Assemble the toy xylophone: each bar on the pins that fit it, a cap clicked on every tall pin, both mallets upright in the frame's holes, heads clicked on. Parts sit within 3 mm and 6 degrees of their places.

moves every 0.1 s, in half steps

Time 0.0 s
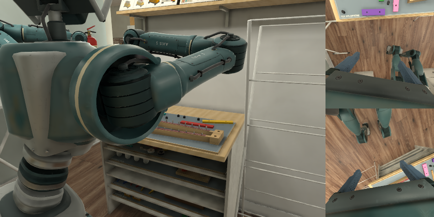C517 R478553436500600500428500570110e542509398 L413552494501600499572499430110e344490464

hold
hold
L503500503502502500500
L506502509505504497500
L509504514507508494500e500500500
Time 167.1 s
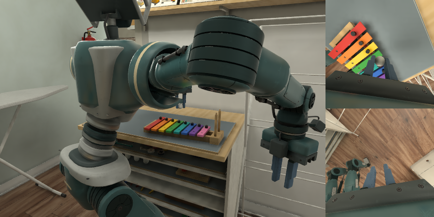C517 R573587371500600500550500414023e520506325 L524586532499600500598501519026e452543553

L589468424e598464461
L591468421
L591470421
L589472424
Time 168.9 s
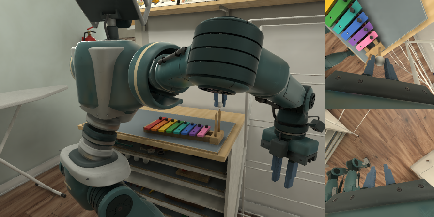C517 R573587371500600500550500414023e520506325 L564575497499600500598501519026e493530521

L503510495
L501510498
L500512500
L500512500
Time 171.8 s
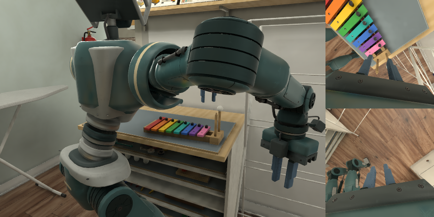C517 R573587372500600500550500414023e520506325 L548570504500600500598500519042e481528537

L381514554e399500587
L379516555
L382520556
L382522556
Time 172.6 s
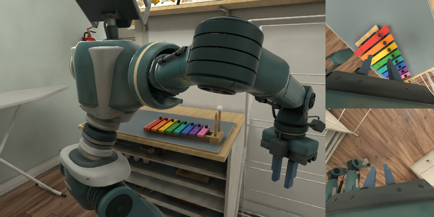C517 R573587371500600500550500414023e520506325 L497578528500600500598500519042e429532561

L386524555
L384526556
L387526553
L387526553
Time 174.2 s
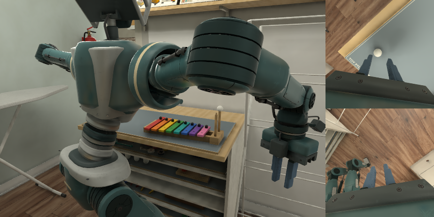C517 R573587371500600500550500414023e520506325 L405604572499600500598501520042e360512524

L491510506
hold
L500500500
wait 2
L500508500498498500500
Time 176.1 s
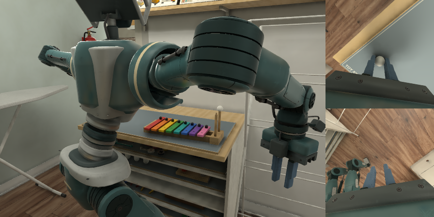C517 R573587371500600500550500414023e520506325 L404612572499600499598501521026e362514527

L529470483
L556466468
L581462452
L597464440
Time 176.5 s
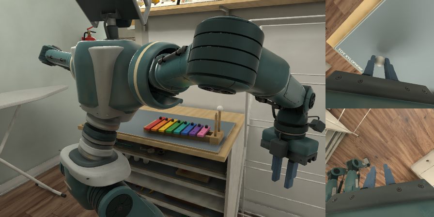C517 R573587371500600500550500414023e520506325 L418604564499600500598501521026e362514527

L604466437
L610468435
L609472438
L608472436
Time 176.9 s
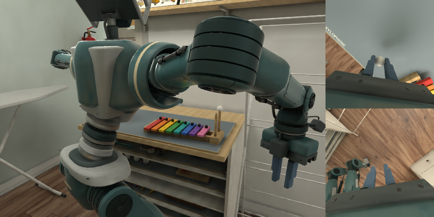C517 R573587371500600500550500414023e520506325 L443597550499600500598501521026e369519538

L606472436
L608474436
L610474435e616542567
L609474438
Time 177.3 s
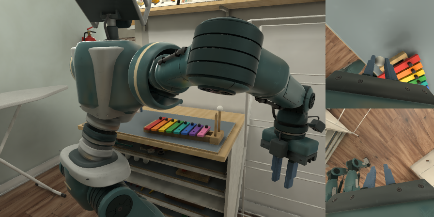C517 R573587372500600500550500414023e520506325 L467591536499600500598501521026e390530553

L609474438
L609476438
L609478438
L610476435
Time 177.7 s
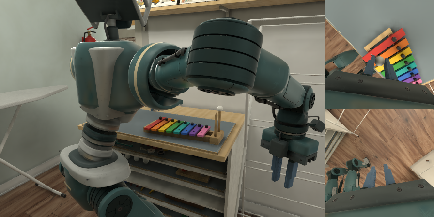C517 R573587371500600500550500414023e520506325 L491586522499600500598501521026e422535560

L612476435
L610478435
L612478435
L611478437
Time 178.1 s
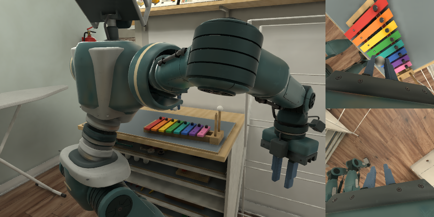C517 R573587371500600500550500414023e520506325 L516580508498600500598502521026e453535555

L612478435
L610478435
L611480437498500499500
L609482440
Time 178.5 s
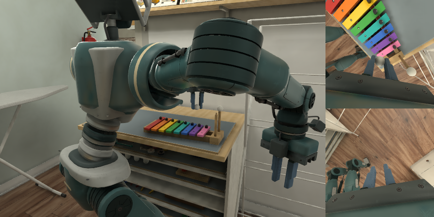C517 R573587371500600500550500414023e520506325 L540576494498600499598502521026e477532540

L598484446
L580488455
L555494471
L533498484
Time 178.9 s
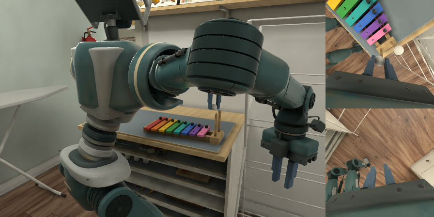C517 R573587371500600500550500414023e520506325 L555574485498600499598502521026e491528525

L517500494
hold
hold
hold
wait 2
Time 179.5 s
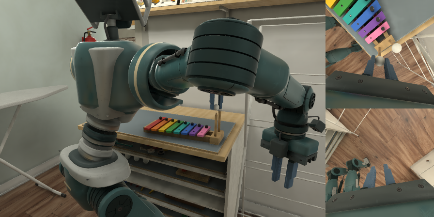C517 R573587371500600500550500414023e520506325 L556574485499600499598501521026e492527523

L502504500
L501508498502500500500
L503510493
L503510493
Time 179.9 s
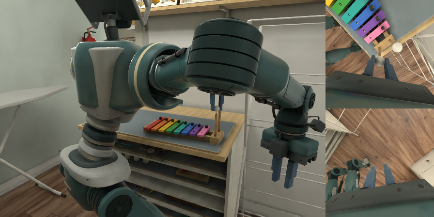C517 R573587371500600500550500414023e520506325 L557575484499600500598501521026e492528522

L501512498
L500512500
L500510500
L500510500
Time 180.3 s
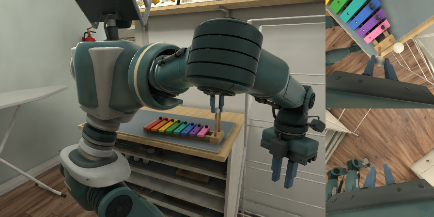C517 R573587371500600500550500414023e520506325 L557577484499600500598501521026e492529522

L500514500
L500516500
L500520500
L498522500
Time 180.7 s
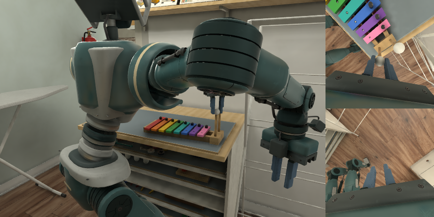C517 R573587371500600500550500414023e520506325 L557579483500600500598500521026e492530522

L500498500500500500500
hold
hold
L500500500
hold
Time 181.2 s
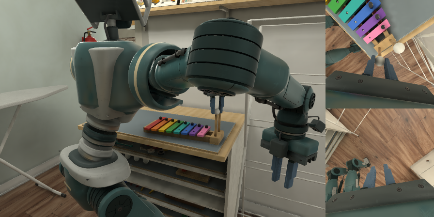C517 R573587371500600500550500414023e520507325 L557578484500600500598500521026e492529522

hold
L500500500500500500510
hold
hold
hold
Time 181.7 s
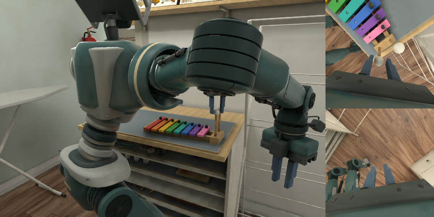C517 R573587371500600500550500414023e520506325 L557578484500600500598500521036e492529522

L498498500
L498486500
L499472502
L491462504
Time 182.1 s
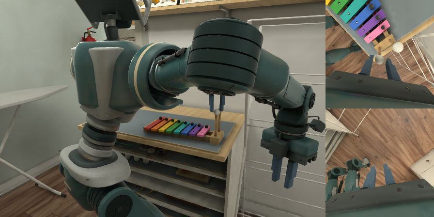C517 R573587371500600500550500414023e520506325 L557575484500600500598500521036e492528523

L473456508
L443458521
Re500498500 L417464532e449472571
L407474534e441472573
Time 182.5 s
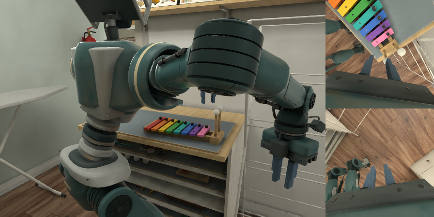C517 R573587371500600500550500414023e520506325 L545566488500600500598500521036e485523533

L415484530
L439494520500500502500
L464502513e473492525
L483504506
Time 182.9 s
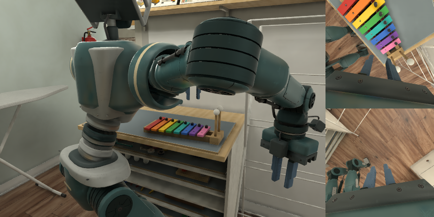C517 R573587371500600500550500414023e520506325 L532564493500600501598500521036e476521543

hold
hold
hold
hold
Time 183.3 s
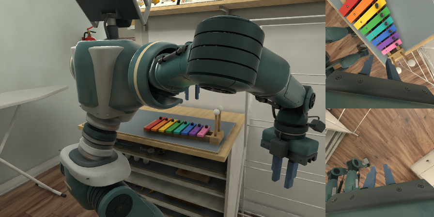C517 R573587371500600500550500414023e520506325 L531564493500600500598500521036e475521543

hold
hold
hold
hold
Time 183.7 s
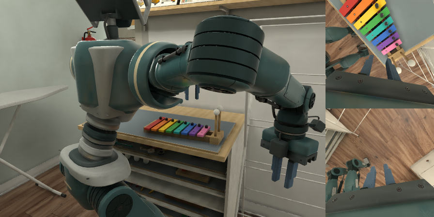C517 R573587371500600500550500414023e520506325 L531564493500600500598500521036e475521543

hold
hold
hold
hold
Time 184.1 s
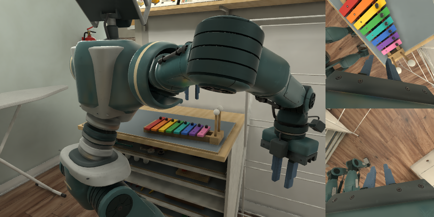C517 R573587371500600500550500414023e520506325 L531564493500600500598500521036e475521543

done
